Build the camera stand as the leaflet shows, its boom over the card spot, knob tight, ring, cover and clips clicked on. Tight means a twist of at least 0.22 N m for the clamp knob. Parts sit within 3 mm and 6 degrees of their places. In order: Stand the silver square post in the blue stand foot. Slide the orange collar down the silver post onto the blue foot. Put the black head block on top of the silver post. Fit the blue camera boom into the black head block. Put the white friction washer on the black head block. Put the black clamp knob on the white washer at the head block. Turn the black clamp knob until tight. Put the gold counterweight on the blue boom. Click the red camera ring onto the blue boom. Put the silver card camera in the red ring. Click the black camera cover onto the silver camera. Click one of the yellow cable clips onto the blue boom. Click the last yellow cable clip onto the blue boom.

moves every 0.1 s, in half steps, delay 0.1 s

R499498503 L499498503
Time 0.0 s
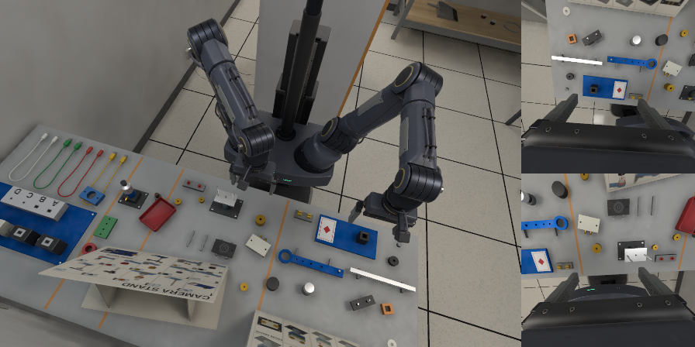C558 R510696359500600500403500526110e476619427 L592681323500600500403500526110e613622398

R499494503 L499494503
R501482502e500482500 L499482503e500482500
R501466502e501464497 L499464503e500464500
R501450502e500452500 L501450502e500452500
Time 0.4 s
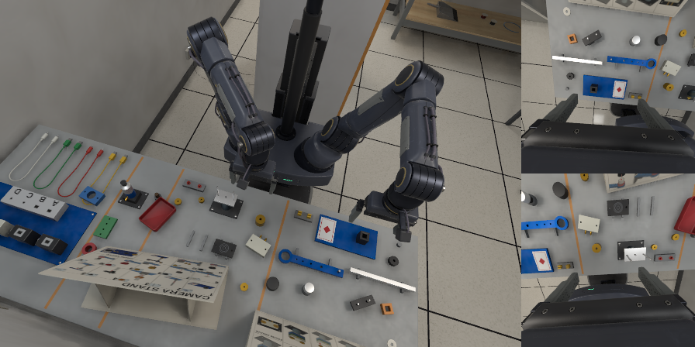C558 R510694358500600500403500526110e476619427 L591678323500600500403500526110e613621398

R499444503e499454503 L501442502e499454498
R499444503e499456503 L499444503e499456498
R499452503e500456500 L499450503e499458498
R501458502e501458497 L499458503e500458500
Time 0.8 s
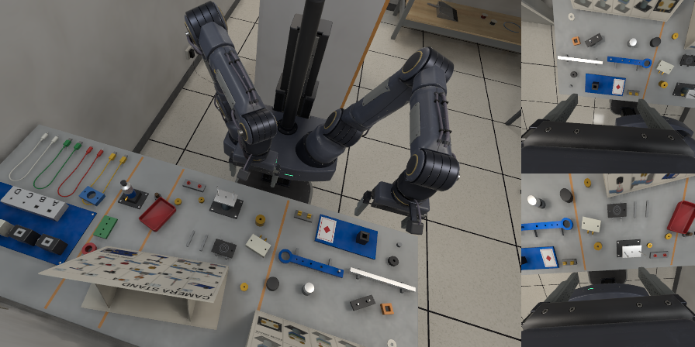C558 R510682359500600500403500526110e476607427 L592666323500600500403500526110e613609398

R501458502e501458497 L501458502e500458500
R499460503e499458498 L499462503e500458500
R499472503e501458497 L499470503e500458500
R499488503
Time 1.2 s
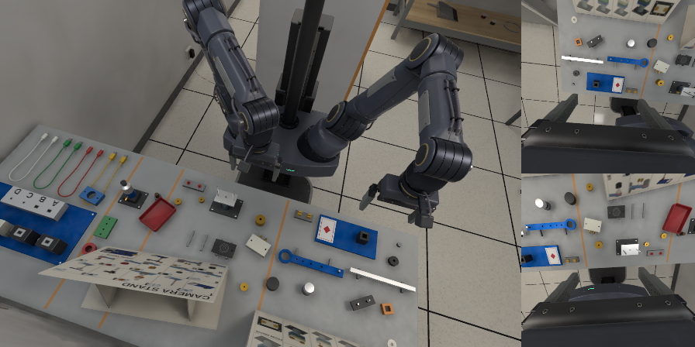C558 R510674359500600500403500526110e476598427 L592659323500600500403500526110e613600398

hold
hold
hold
hold
R492494523 L503510501502494499460
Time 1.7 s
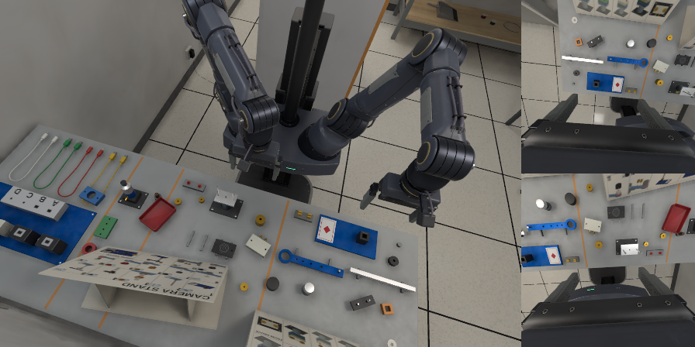C558 R510674359500600500403500526110e476597427 L592658323500600500403500526110e613599398

R482492549 L508522499506486498460
R470488578 L512538497510478498460
R464484598 L515550494514470498460
R459482607 L516556491515466500460
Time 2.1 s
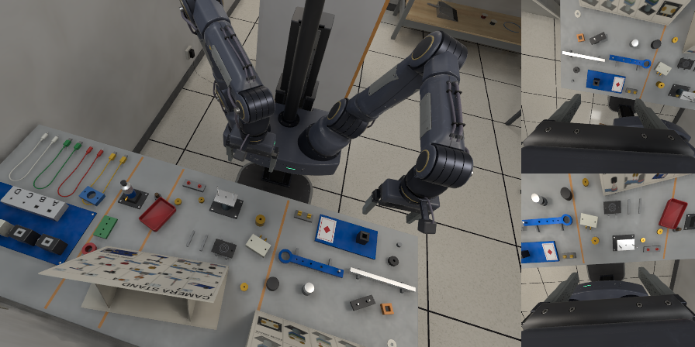C558 R507673367500600500403500526110e472596435 L593663322501600504402500517091e613600395

R460484609 L516556491515466500460
R458484611 L516558491515466500500
R458484611 L516558491515466500500
R460484609 L514556492516466502500
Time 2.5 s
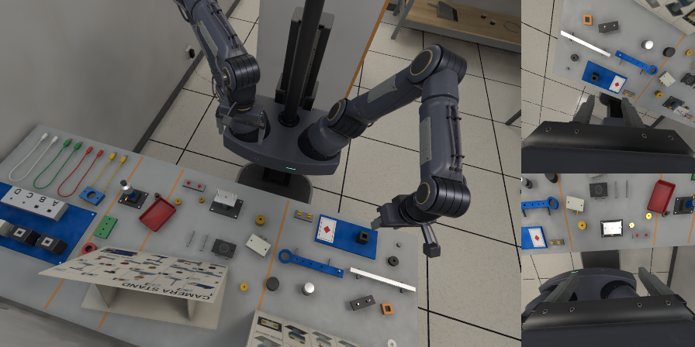C558 R498670390500600499403500526110e462600459 L596675320499599516400500492041e611603386

R460484611 L516558491517466504500
R463484601 L516556491515466504500
R468486588 L513556490513466505500
R476490567 L513556490513466505500
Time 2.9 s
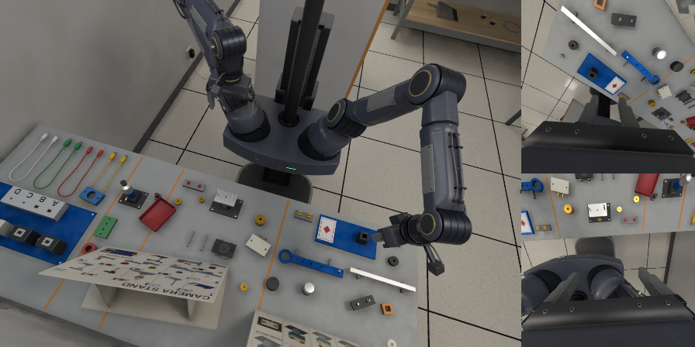C558 R489666413500600499403500526110e453615485 L600689317490596527406500465037e610609374

R483492546 L514558487514466507500
R491496524 L514556487512466508500
L512558488513466510500
R501498502500500500500 L512556488513466510500
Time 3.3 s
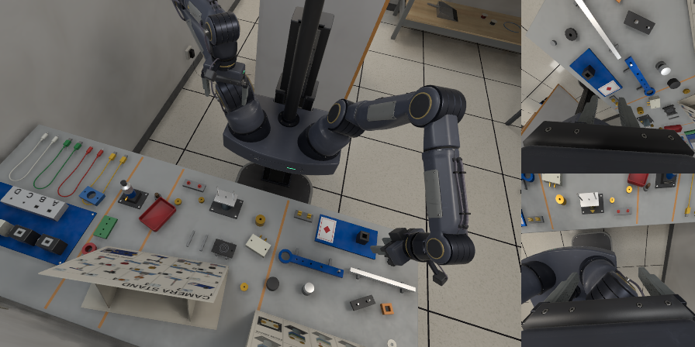C558 R486665421500600500403500526110e452619490 L602700315479592532416500446037e611614367

R501498502 L512556488511468511500
L512554486509466511500
L512554486509466511500
L513556486509466511500
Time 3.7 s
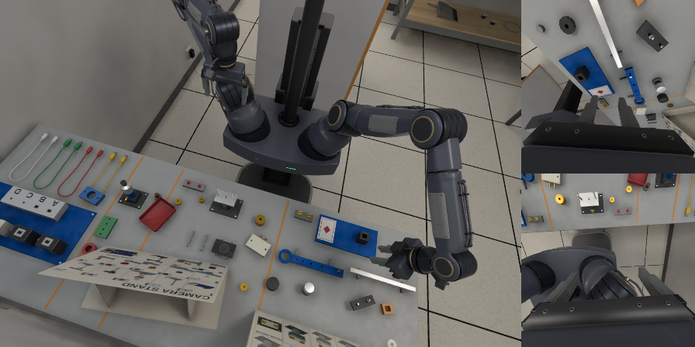C558 R486665421500600500403500526110e452619491 L605712312464587534432500427037e615623360

L513558486508466514500
L512556486508466514500
L511552485506468515500
L511548485506470513500
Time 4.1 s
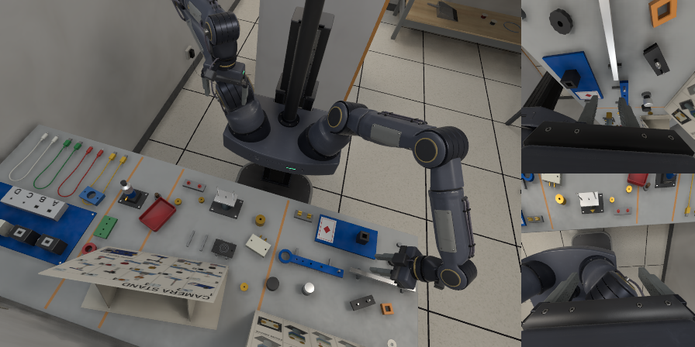C558 R487665421500600500403500526110e452619491 L607724308449581529452500412037e620633354

L510540487502474510500
L506530493501480508500
L505518496501486506500
L504508498
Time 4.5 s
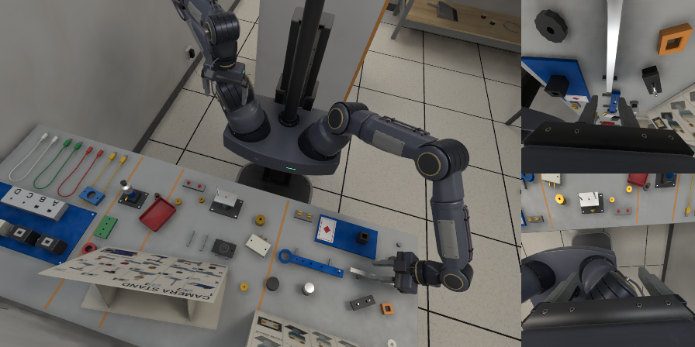C558 R487665421500600500403500526110e452619491 L609733305438575521469500405037e625640352

L500502500
hold
hold
hold
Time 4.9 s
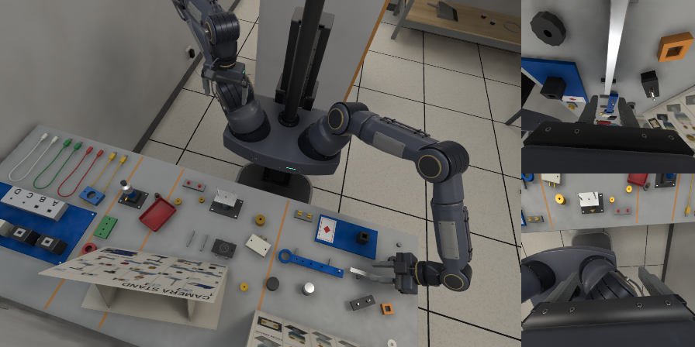C558 R487665421500600500403500526110e452619491 L609734305436574519472500404037e626642351

hold
R500498504 L500496504
hold
hold
hold
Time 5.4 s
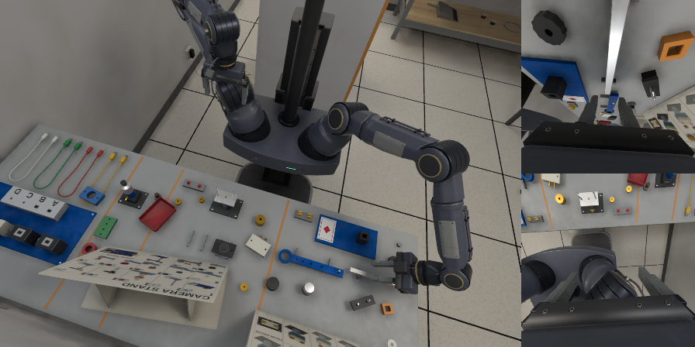C558 R487665421500600500403500526110e452620491 L609734305436575519472500404037e626641352

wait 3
L499514503
L501530502
L501540502
L501540502
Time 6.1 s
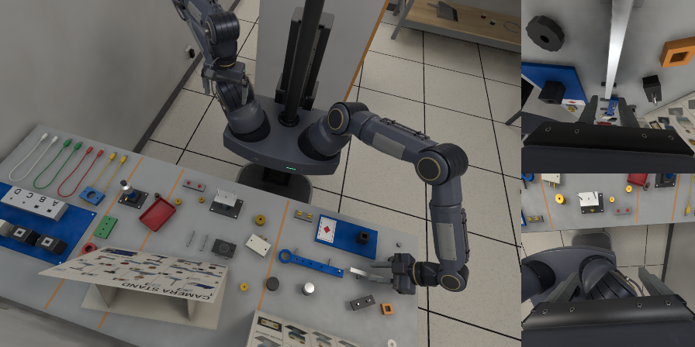C558 R487665421500600500403500526110e452620491 L610739305436574519472500404037e627645350

L499538503
L499532503
L501526502
L501520502
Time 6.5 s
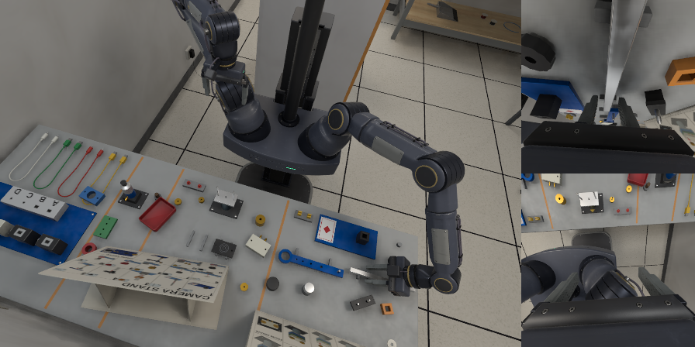C558 R487665421500600500403500526110e452620491 L610746305436574519471500404037e627649349

hold
hold
L499498503
hold
L499498503500500500463
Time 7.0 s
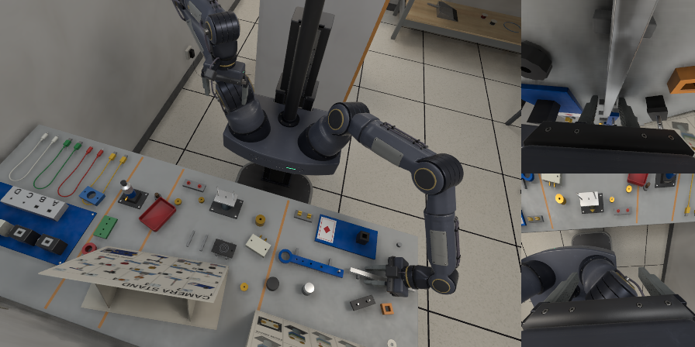C558 R487665421500600500403500526110e452620491 L610748305436574519472500404037e628651348

hold
hold
hold
hold
hold
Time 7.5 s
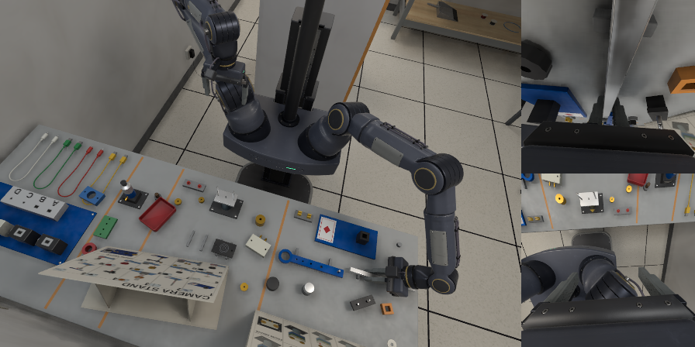C558 R487665421500600500403500526110e452620491 L610748305436574519472500404014e628651348

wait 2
L500480500
L501458502499500498500
L500440504497500488500
L502432510494500476500
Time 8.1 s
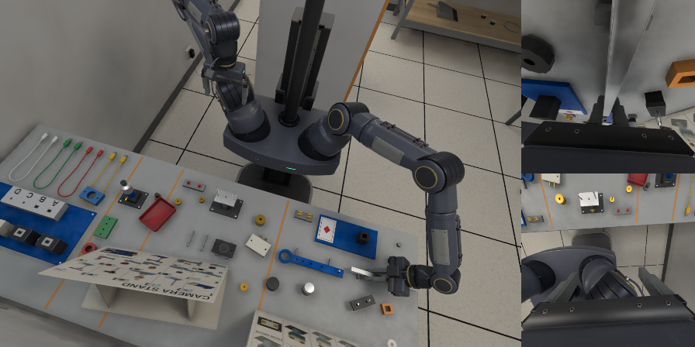C558 R487665421500600500403500526110e452620491 L610744305436575519472500404014e627648349

L501436513490500467500
L501448517489500463500
L500458520490500461500
L501462522490500461500
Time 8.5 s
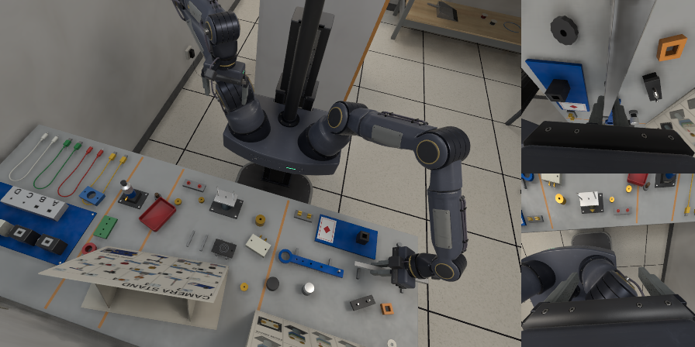C558 R487665421500600500403500526110e452619491 L610732308456589513472500404014e618626358

L498466525488500462500
L497468528488500462500
L496470530490500461500
L496474530490500461500
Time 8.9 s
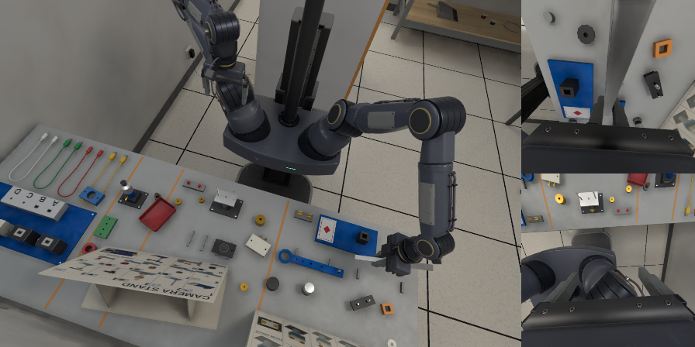C558 R487665421500600500403500526110e452619491 L610726312479598506472500404014e610615365

L494478533490502461500
L493482534490500461500
L491486534490500461500
L492488536490500461500
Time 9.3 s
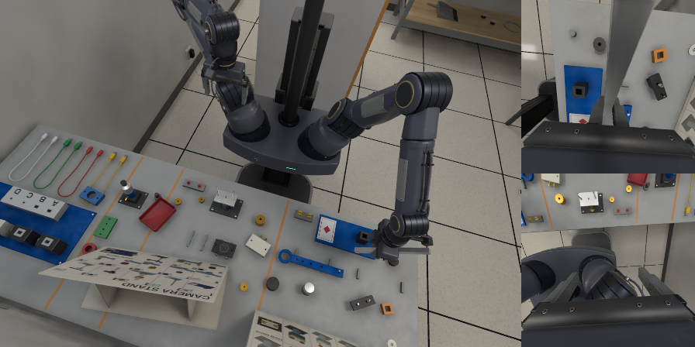C558 R486665421500600500403500526110e452619491 L608721319510599497472500404014e596605376

L492492538490500461500
L491492539489500459500
L491494539489500459500
L492494538488500462500
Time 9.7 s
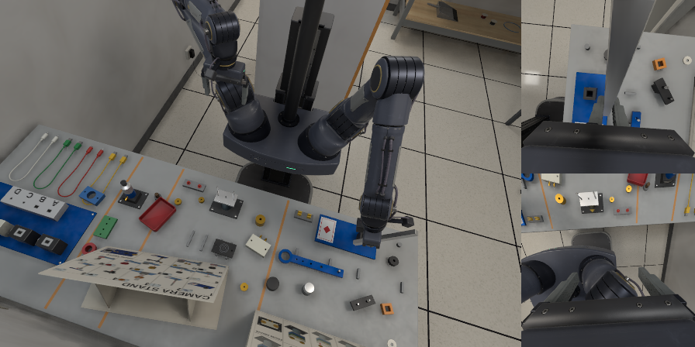C558 R486665421500600500403500526110e452619491 L606720326534594490472500404014e583603380

L492496538489500463500
L492498536489500463500
L493498534491500465500
L496498530491500469500
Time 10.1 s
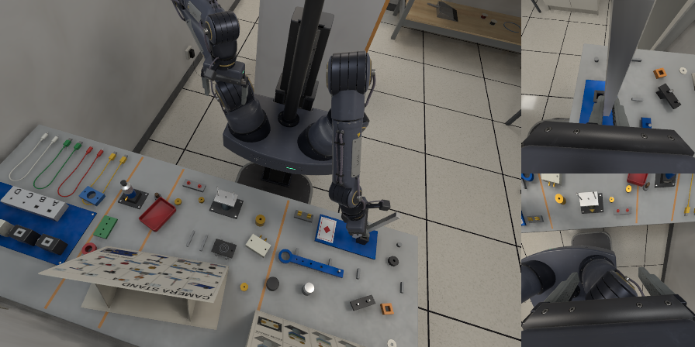C558 R486665421500600500403500526110e452619491 L605719334557580483472500404014e557607385

L497500523494500476500
L498500516496500485500
hold
hold
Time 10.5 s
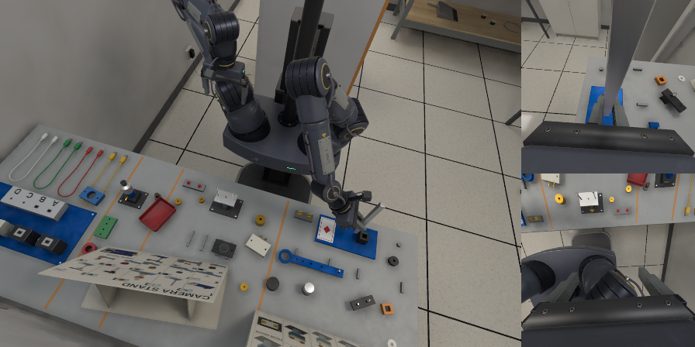C558 R486665422500600500403500526110e452620491 L603719339571567479471500404014e538617391

hold
hold
L501498502
hold
hold
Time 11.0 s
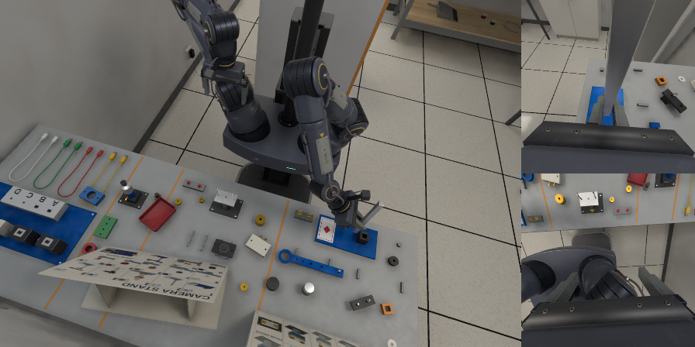C558 R486665422500600500403500526110e452620491 L603719339571567479471500404014e539616391

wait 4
L503500501
hold
L504500500
L503500501
hold
hold
L516502497e503502488
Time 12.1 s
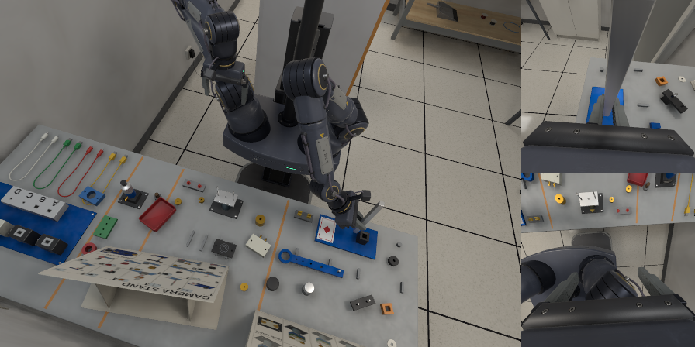C558 R486665421500600500403500526110e452620491 L604719339571567479471500404014e538617391

L531504491e505508476
L541506489e504512470
L541506489e503514471
L532506493e501514476
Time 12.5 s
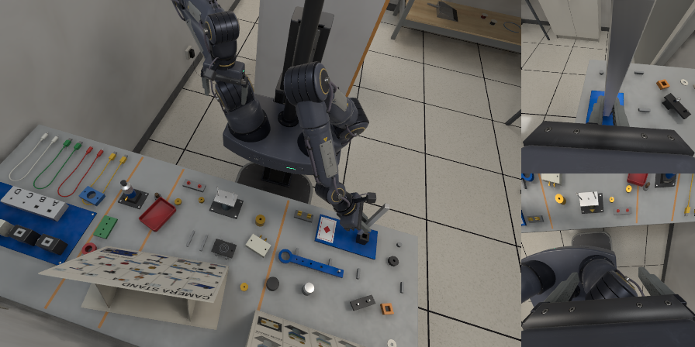C558 R486665421500600500403500526110e452619491 L609720337571567479472500404014e539618387

L522508495e497514482
L510510498e493516488
L504512500e492516491
L501512502e492514492
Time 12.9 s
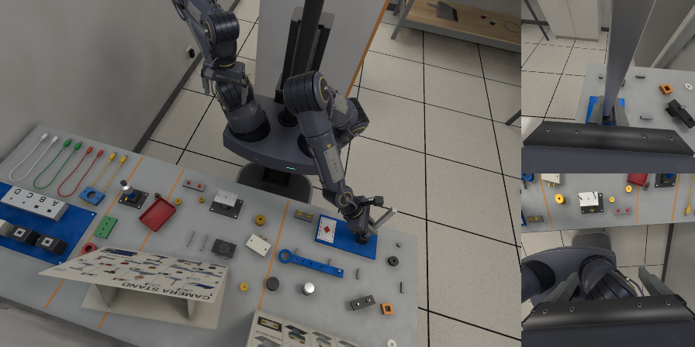C558 R486665421500600500403500526110e452619491 L614722336571567479471500404014e539621382

L501512502e492512492
Le495510493
hold
hold
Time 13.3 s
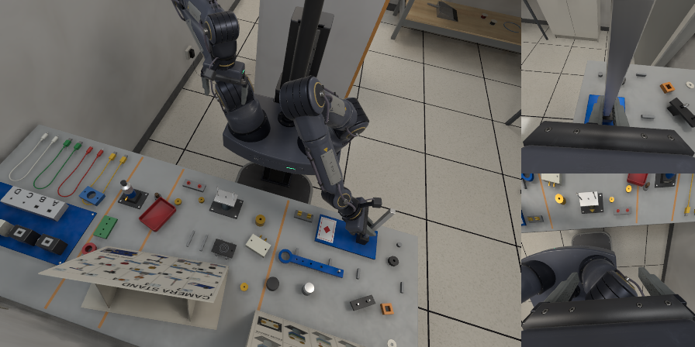C558 R486665421500600500403500526110e452619491 L613725336571567479471500404014e537623381

L503512501499500498500
L503526501
L503534501
L503534501
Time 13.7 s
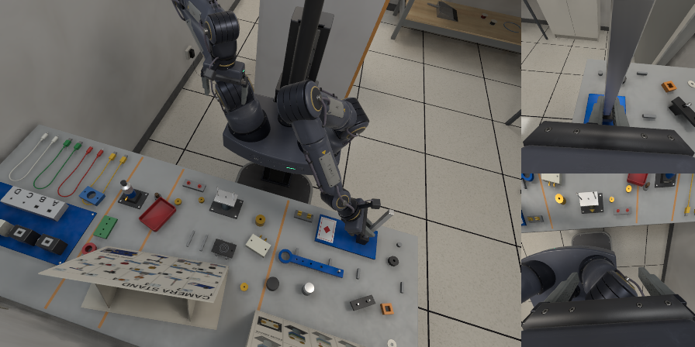C558 R486665422500600500403500526110e452619491 L613728336571567479471500404014e534628378

L503530501
L503522501
L503512501
hold
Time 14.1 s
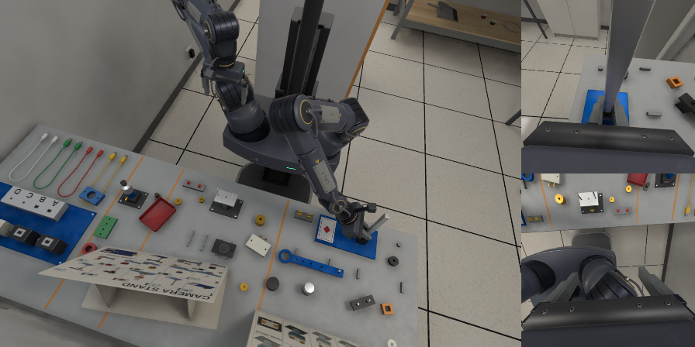C558 R486665421500600500403500526110e452619491 L613733336572566479471500404014e531633377

hold
L504508500501500502515
hold
hold
L504506500
